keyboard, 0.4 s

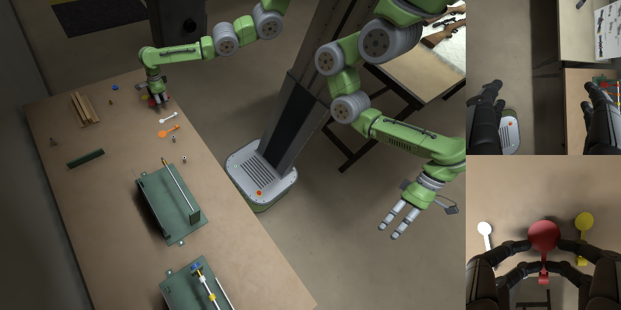R -254 922 823, -1 100 0, -56 0 83, 35, tips 18 -24 131, 18 27 130, -18 10 130, -18 -9 130. L 592 687 196, -17 86 -48, -78 -41 -46, 126, tips 18 74 147, 18 -74 147, -18 -74 147, -18 74 147. Base. Camera 948, 10 86 50, 99 -12 0

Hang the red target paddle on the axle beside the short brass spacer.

R> r15 x15
